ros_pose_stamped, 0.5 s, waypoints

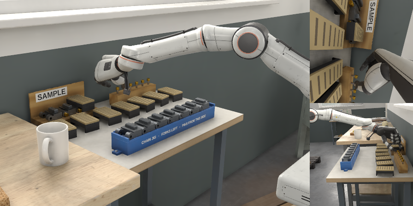R 949 107 95, 39 -72 -57, 88 47 0, 26, tips 21 34 177, 22 100 178, 9 62 105, -14 57 94, -30 56 84. Base. Camera -210 1168 538, 63 -71 -32, -74 -67 2
pose: {position: {x: 0.9490, y: 0.1074, z: 0.0945}, orientation: {x: 0.455, y: 0.761, z: -0.238, w: 0.396}}
gripper: {position: 0.0259}
thumb: {thumb_x: 0.0212, thumb_y: 0.0336, thumb_z: 0.1766}
index: {index_x: 0.0216, index_y: 0.0997, index_z: 0.1782}
middle: {middle_x: 0.0089, middle_y: 0.0618, middle_z: 0.1053}
ring: {ring_x: -0.0138, ring_y: 0.0572, ring_z: 0.0941}
little: {little_x: -0.0303, little_y: 0.0556, little_z: 0.0843}
base: {forward: 0.0000, left: 0.0000, turn_left: 0.000}

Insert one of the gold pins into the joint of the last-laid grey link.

pose: {position: {x: 0.9570, y: 0.0910, z: 0.0798}, orientation: {x: 0.455, y: 0.761, z: -0.238, w: 0.397}}
gripper: {position: 0.0141}
thumb: {thumb_x: 0.0212, thumb_y: 0.0405, thumb_z: 0.1766}
index: {index_x: 0.0217, index_y: 0.0908, index_z: 0.1783}
middle: {middle_x: 0.0089, middle_y: 0.0618, middle_z: 0.1063}
ring: {ring_x: -0.0148, ring_y: 0.0572, ring_z: 0.0940}
little: {little_x: -0.0293, little_y: 0.0556, little_z: 0.0843}
